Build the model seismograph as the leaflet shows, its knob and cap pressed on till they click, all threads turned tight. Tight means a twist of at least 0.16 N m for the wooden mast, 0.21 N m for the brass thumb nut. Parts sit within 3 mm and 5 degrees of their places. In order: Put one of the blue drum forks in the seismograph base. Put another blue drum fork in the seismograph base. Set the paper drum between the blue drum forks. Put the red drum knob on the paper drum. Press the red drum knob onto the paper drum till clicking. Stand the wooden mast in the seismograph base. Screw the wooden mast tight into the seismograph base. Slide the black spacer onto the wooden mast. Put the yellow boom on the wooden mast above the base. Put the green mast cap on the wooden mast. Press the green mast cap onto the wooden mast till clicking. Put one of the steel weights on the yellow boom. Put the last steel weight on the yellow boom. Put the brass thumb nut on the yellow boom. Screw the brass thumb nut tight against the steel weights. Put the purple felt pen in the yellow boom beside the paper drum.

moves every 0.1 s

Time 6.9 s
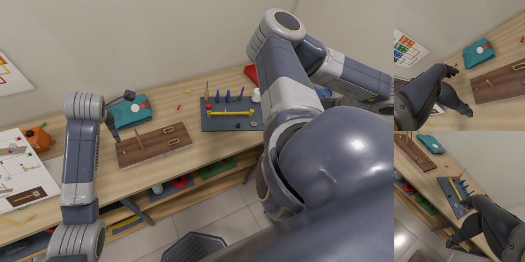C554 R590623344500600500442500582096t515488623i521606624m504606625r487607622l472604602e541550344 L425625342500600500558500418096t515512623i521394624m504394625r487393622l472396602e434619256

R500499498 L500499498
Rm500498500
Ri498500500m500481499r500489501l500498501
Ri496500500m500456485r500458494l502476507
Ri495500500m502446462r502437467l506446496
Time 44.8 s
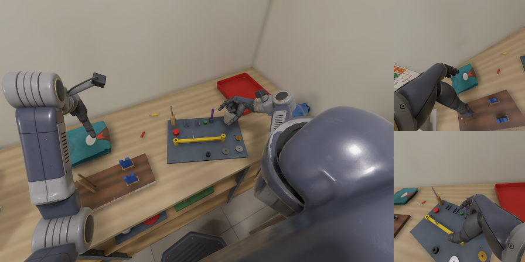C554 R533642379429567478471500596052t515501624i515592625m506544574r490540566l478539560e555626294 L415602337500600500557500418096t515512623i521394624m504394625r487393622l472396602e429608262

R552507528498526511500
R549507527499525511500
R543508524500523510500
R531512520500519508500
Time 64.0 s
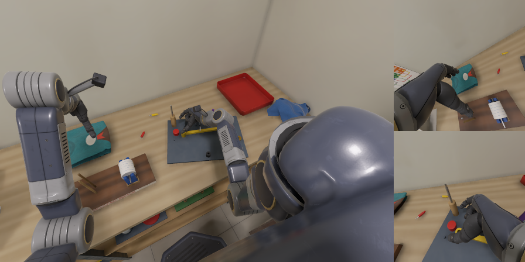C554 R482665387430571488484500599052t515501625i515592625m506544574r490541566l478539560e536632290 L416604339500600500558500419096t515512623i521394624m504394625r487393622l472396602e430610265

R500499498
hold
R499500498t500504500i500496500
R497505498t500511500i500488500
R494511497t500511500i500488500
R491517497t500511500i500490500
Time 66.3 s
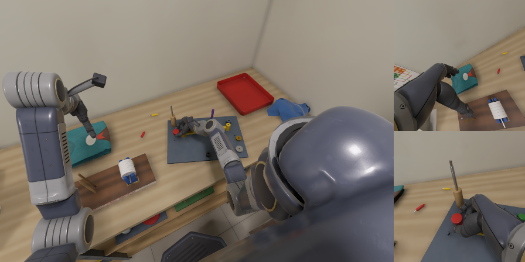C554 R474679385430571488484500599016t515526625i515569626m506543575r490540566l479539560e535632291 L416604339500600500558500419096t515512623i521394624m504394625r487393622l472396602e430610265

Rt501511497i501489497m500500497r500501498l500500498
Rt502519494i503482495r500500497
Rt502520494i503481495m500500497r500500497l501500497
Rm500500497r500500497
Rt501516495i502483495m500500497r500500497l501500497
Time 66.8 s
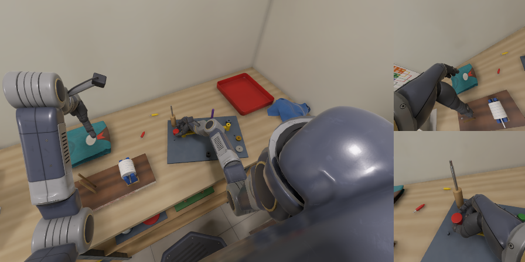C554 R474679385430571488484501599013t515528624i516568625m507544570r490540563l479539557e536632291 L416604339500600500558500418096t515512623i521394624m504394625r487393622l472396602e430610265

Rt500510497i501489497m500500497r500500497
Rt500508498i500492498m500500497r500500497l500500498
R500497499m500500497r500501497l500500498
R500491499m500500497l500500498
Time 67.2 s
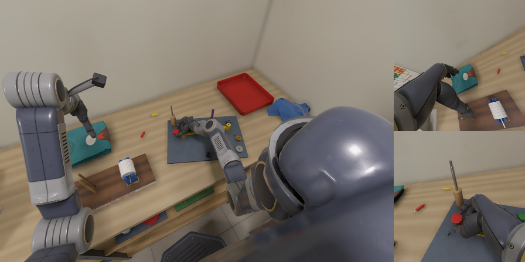C554 R474679385430571488484500599014t515527624i515568625m507544566r490540559l479539554e536632291 L416604339500600500558500418096t515512623i521394624m504394625r487393622l472396602e430610265

R499483497500499499500m500500497r500501498l500501498
R497477493500495497500
R494476487500490494500i502491498m500501498r500501499l500501499
R491481482501486490500t501512497i502489497r500501499l500501499
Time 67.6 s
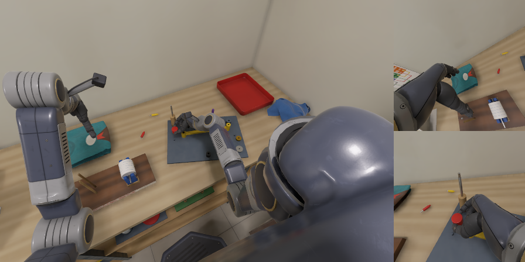C554 R473670382435574483476501597014t515527624i515568625m507544563r490541557l478541552e536632291 L416604339500600500558500418096t515512623i521394624m504394625r487393622l472396602e430610265

R489488477501482487500t501514497i502487497
R487491473501478485500t501516496i502485496r499501499l500501499
R485492471503476484500t501518495i502483495
R484492469504476484500t502519494i503481494r500501499
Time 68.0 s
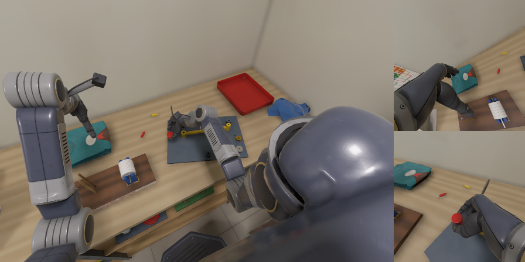C554 R469666371461587469448507585014t515527624i515568625m507545563r490542556l478542551e535631294 L416604339500600500558500419096t515512623i521394624m504394625r487393622l472396602e430610265

R485492468505476484500t501520494
R485493468507476484500
R485493468508476485500t501519494
R485492467508476486500
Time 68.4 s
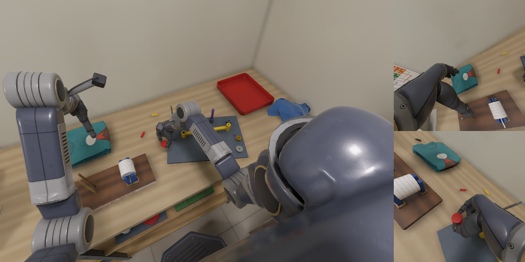C554 R464664357495595471423515562013t515528624i516568625m507545563r490543556l478542551e533630298 L416604339500600500558500419096t515512623i521394624m504394625r487393622l472396602e430610265

R485493466509476486500
R486494466511476487500
R486494466512476488500
R487494465512476489500
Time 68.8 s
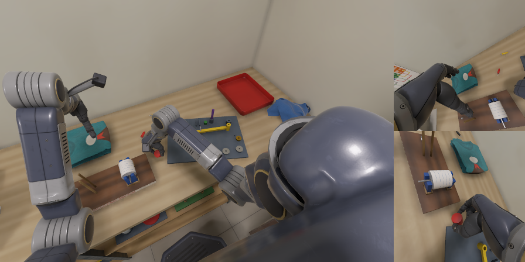C554 R458661343523597491409525534013t515528624i516568625m507545563r490543556l478542551e531630299 L416604339500600500558500418096t515512623i521394624m504394625r487393622l472396602e430610265

R487494465513476490500
R488494464513476491500t502518495i502482495
R488494464514476492500t501512497i501488497e497499502
R489495465515476493500t501508498i501492498
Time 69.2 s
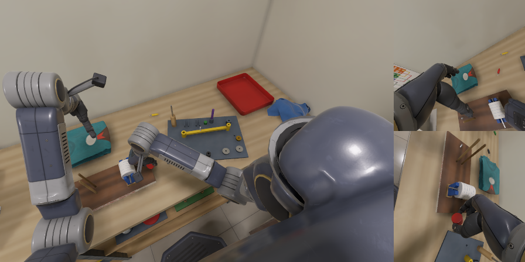C554 R453659328534591522406534505014t515528624i515568625m507545563r490543556l478542551e529629299 L416604339500600500558500419096t515512623i521394624m504394625r487393622l472396602e430610265

R489496465515476494500
R490496465515476496500
R491495465516476497500
R491495466516476498500
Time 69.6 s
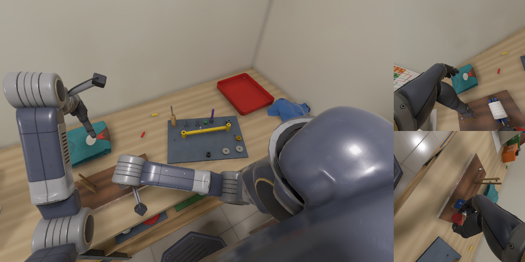C554 R448656314526580555412542480014t515527624i515568625m507545563r490543556l478542551e529630297 L416604339500600500558500419096t515512623i521394624m504394625r487393622l472396602e430610265

R491498468516477499500
R491503474514480500500
R491509483512483501500
R491517495508488501500
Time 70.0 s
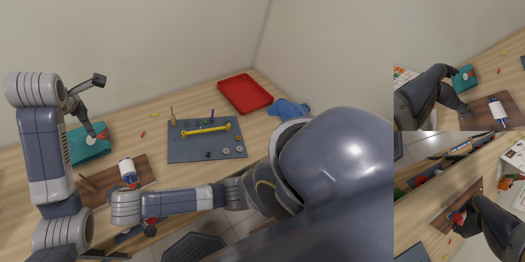C554 R443657304505565576421549463014t515527624i515568625m507545563r490543556l478542551e531631293 L416604339500600500558500418096t515512623i521394624m504394625r487393622l472396602e430610265

R492521503504493501500
R495517506502497501500t501510498i501490498
R497511505t501512497i501488497
R499506503t501509498i501491498
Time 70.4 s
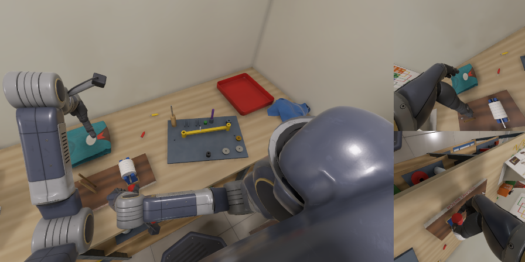C554 R440664306500561579423550461014t515527624i515568625m507545563r490543556l478542551e533632291 L416604339500600500558500419096t515512623i521394624m504394625r487393622l472396602e430610265

R499503501
R500501500
hold
hold
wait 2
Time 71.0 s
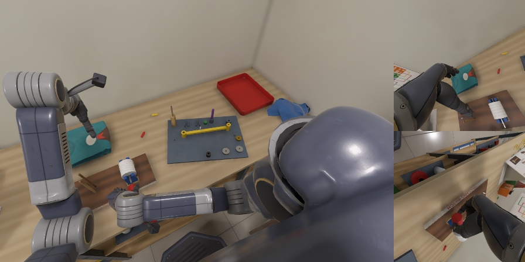C554 R440665307499562579423550461014t515527624i515568625m507545563r490543556l478542551e533632291 L416604339500600500558500418096t515512623i521394624m504394625r487393622l472396602e430610265

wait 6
R501500500
hold
hold
hold
R500500501
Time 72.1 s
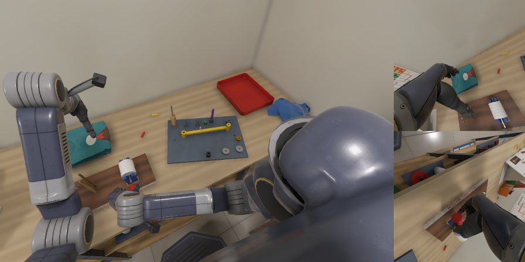C554 R440665307499562579423550461014t515527624i515568625m507545563r490543556l478542551e533632291 L416604339500600500558500418096t515512623i521394624m504394625r487393622l472396602e430610265

R500500503
R499500504t500508498
R498500505
R498500505
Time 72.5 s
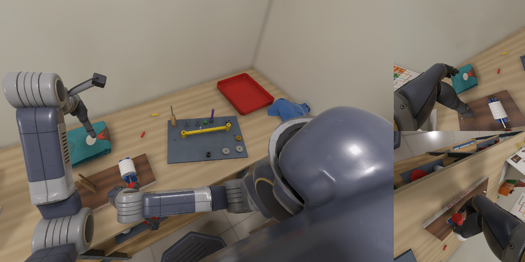C554 R439666310499562579423550461015t515527624i515568625m507545563r490543556l478542551e532632292 L416604339500600500558500419096t515512623i521394624m504394625r487393622l472396602e430610265

R499500504
R499500503
R500500502
R500499500
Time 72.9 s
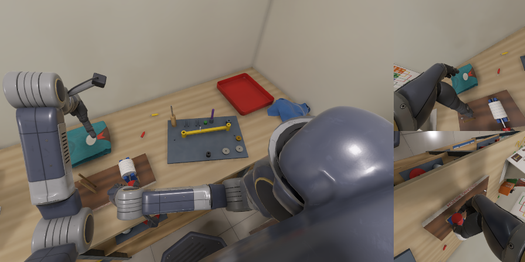C554 R438666311499562579423550461015t515527624i515568625m507545563r490543556l478542551e532631293 L416604339500600500558500418096t515512623i521394624m504394625r487393622l472396602e430610265

R500498500
hold
R500499500
R500501500
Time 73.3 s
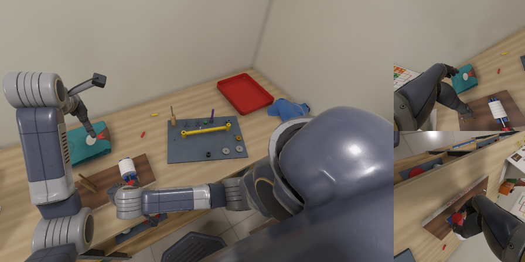C554 R438666311499562579423550461015t515527624i515568625m507545563r490543556l478542551e532631293 L416604339500600500558500419096t515512623i521394624m504394625r487393622l472396602e430610265

hold
R500501500
hold
R501499500
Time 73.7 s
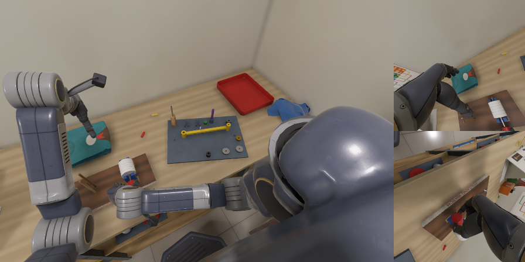C554 R438666312499562579423550461015t515527624i515568625m507545563r490543556l478542551e531631293 L416604339500600500558500418096t515512623i521394624m504394625r487393622l472396602e430610265

hold
R501498500
R500498500
R499498500
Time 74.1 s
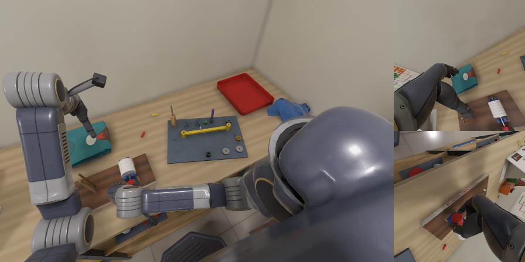C554 R438666312499562579423550461015t515527624i515568625m507545563r490543556l478542551e531631293 L416604339500600500558500418096t515512623i521394624m504394625r487393622l472396602e430610265

R499500500
hold
R500501500
hold
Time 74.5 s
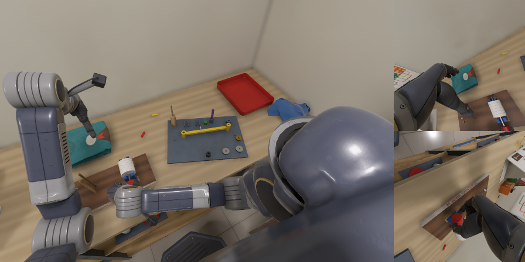C554 R438666312499562579423550461015t515527624i515568625m507545563r490543556l478542551e531631294 L416604339500600500558500418096t515512623i521394624m504394625r487393622l472396602e430610265

R500500501e499499505
R500499502
R500499503t499511498i501490498
R499499504t499513497i501488497
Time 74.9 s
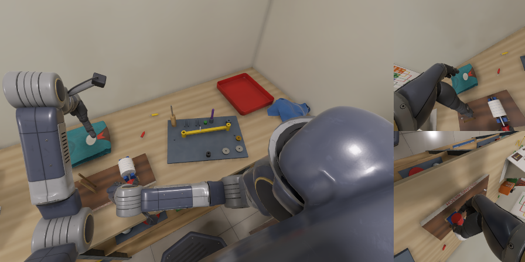C554 R437666313499562579423550460014t515527624i515567625m507545563r490543556l478542551e531631295 L415604339500600500558500418096t515512623i521394624m504394625r487393622l472396602e430610265

R498500504t500515496i502486496
R498500503t500517495i502484496
Rt501519494i503483495
R500499502t501520494i503482495
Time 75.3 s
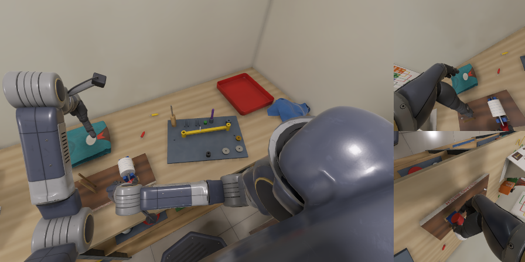C554 R437666313499562579423550460013t516527624i515567625m507545563r490543556l478542551e530631296 L415604339500600500558500418096t515512623i521394624m504394625r487393622l472396602e430610265

Rt500520494
R500500501
R502500497
R505500492
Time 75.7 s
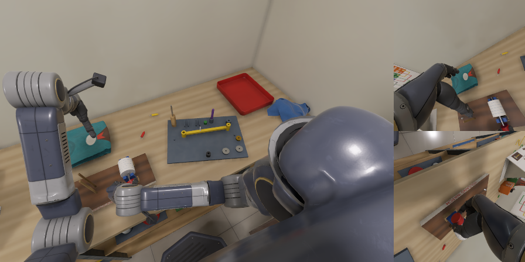C554 R437666313499561579423550461013t514528624i516567625m507545563r490543556l478542551e531631295 L415604339500600500558500419096t515512623i521394624m504394625r487393622l472396602e430610265

R505500490
R504499491
R504499493
R503500495
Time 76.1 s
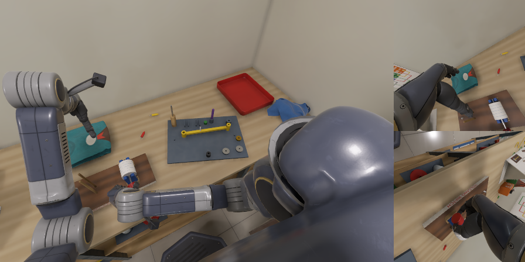C554 R439666309499562579423550461013t514528624i516567625m507545563r490543556l478542551e532632293 L416604339500600500558500418096t515512623i521394624m504394625r487393622l472396602e430610265

Rt503519494
hold
hold
hold
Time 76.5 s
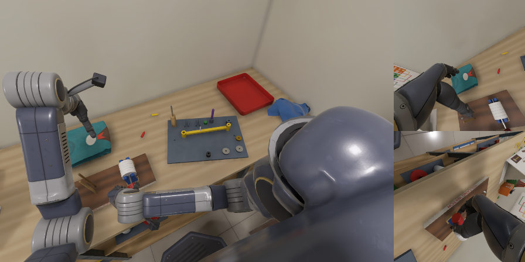C554 R439666309499562579423550461013t514528624i516567625m507545563r490543556l478542551e532632292 L416604339500600500558500419096t515512623i521394624m504394625r487393622l472396602e430610265

hold
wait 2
R500499500499501499500
R500499501495503497500
R499498501491506495500
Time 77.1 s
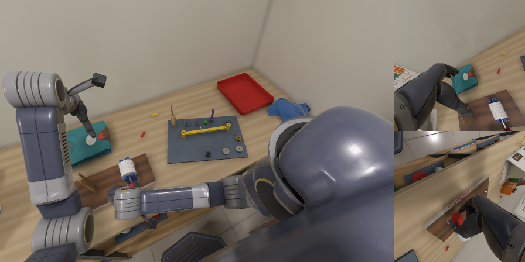C554 R439666310504566575423550461013t514528624i516567625m507545563r490543556l478542551e530631295 L416604339500600500558500418096t515512623i521394624m504394625r487393622l472396602e430610265

R498498501489507494500
R498498502489507495500t503519494
R498498502489508495500
R498498502489507495500
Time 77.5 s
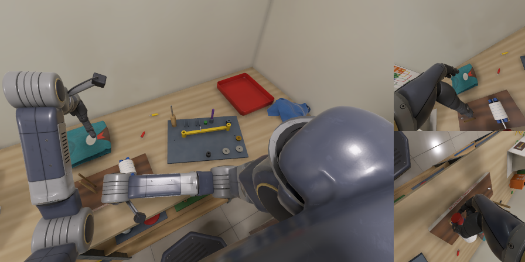C554 R439666310518576562423550461013t515528624i516567625m507545563r490543556l478542551e523628301 L416604339500600500558500419096t515512623i521394624m504394625r487393622l472396602e430610265

R498499503491506496500
R499499504495504497500
R500499503
R500499501499500500500
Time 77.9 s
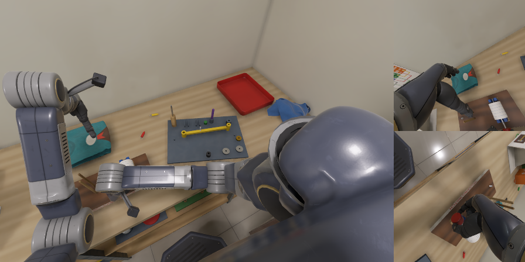C554 R438666311524580556423550461013t515528624i516567625m507545563r490543556l478542551e519626303 L416604339500600500558500419096t515512623i521394624m504394625r487393622l472396602e430610265

R500498500
R500498500
R499499500
R499500500
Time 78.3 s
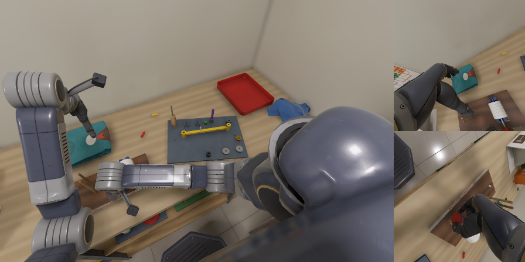C554 R438665311524580555423550461013t515528624i516567625m507545563r490543556l478542551e518625304 L416604339500600500558500418096t515512623i521394624m504394625r487393622l472396602e430610265

R500501500
R500501500
R501501500
hold
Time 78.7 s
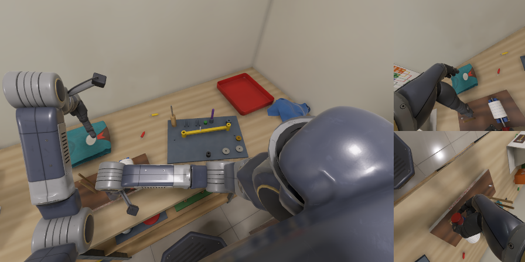C554 R438666312524580555423550461013t515528624i516567625m507545563r490543556l478542551e518625304 L416604339500600500558500418096t515512623i521394624m504394625r487393622l472396602e430610265

R501499501
hold
R500498500
R500498500
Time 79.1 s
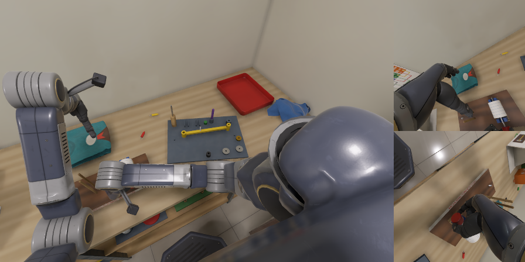C554 R437665312523580555423550461013t515528624i516567625m507545563r490543556l478542551e518625304 L416604339500600500558500419096t515512623i521394624m504394625r487393622l472396602e430610265

hold
R499500500
hold
R500501500
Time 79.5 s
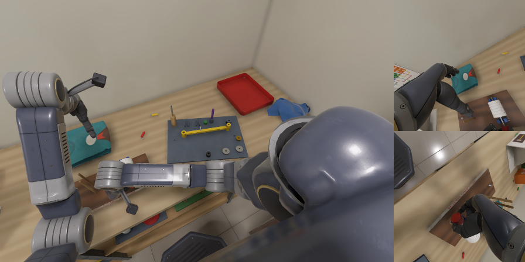C554 R437666312524580555423550461013t516528624i516567625m507545563r490543556l478542551e518625304 L416604339500600500558500418096t515512623i521394624m504394625r487393622l472396602e430610265

hold
R501500501
R500499502
R499499502
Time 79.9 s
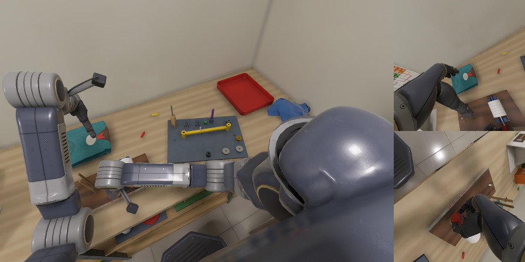C554 R437666313524580555423550461013t516528624i516567625m507545563r490543556l478542551e518625305 L416604339500600500558500418096t515512623i521394624m504394625r487393622l472396602e430610265

R499499503
R499499504
R501500499
R501500498
